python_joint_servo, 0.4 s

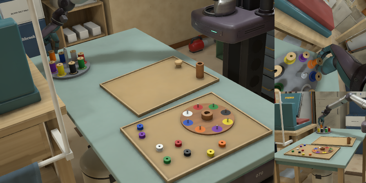R joints 38 72 16 41 -2 34 -22, 726 -371 868, 0 0 -100, 97 -25 0, 22, tips 14 27 124, 24 64 125, 6 63 125, -10 43 56, -22 42 51. Torso joints 676. Base. Camera 1058 1156 1501, -38 -77 -51, -87 49 -10
arm.servo_j([0.669, 1.249, 0.275, 0.712, -0.033, 0.587, -0.389])
arm.gripper.move(0.022)
arm.move_thumb(0.014, 0.027, 0.124)
arm.move_index(0.024, 0.064, 0.125)
arm.move_middle(0.006, 0.063, 0.125)
arm.move_ring(-0.010, 0.043, 0.056)
arm.move_little(-0.022, 0.042, 0.051)
torso.move(0.676)
base.move(0.000, 0.000, 0.000)

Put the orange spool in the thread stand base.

arm.servo_j([0.669, 1.300, 0.278, 0.701, -0.033, 0.549, -0.402])
arm.gripper.move(0.007)
arm.move_thumb(0.016, 0.038, 0.122)
arm.move_index(0.023, 0.058, 0.123)
arm.move_middle(0.006, 0.058, 0.123)
